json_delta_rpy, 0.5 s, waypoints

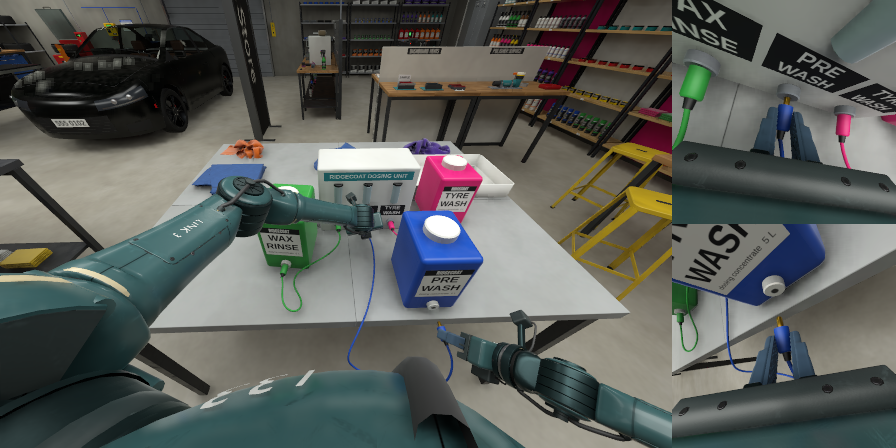R 392 -153 44, 47 56 -69, 26 -83 -50, 17. L 685 109 53, 66 3 -75, 34 -91 25, 17. Base. Head 18 42. Camera 108 26 587, 71 23 -67, 31 -95 0

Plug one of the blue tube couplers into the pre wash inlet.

{"right": {"position": {"x": 0.6, "y": 0.4, "z": 0.3}, "rotation": {"roll": -0.2, "pitch": -0.1, "yaw": 0.0}, "grip": 0.00}, "left": {"position": {"x": 11.4, "y": 3.8, "z": -2.0}, "rotation": {"roll": 0.1, "pitch": -0.1, "yaw": 0.0}, "grip": 0.00}, "base": {"forward": 0.1, "left": 0.2, "turn_left": 0.0}}
